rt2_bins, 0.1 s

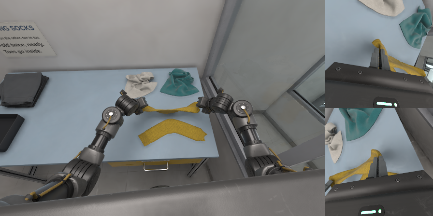R 582 -267 922, 54 18 -82, -27 -88 -38, 2. L 612 58 922, 51 -24 -82, 19 -90 39, 4. Base. Head -6 56. Camera 121 -7 1623, 55 -6 -83, -10 -99 0

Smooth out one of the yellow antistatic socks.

0 123 127 129 129 127 129 247 120 127 129 126 126 128 255 128 128 128 128 128
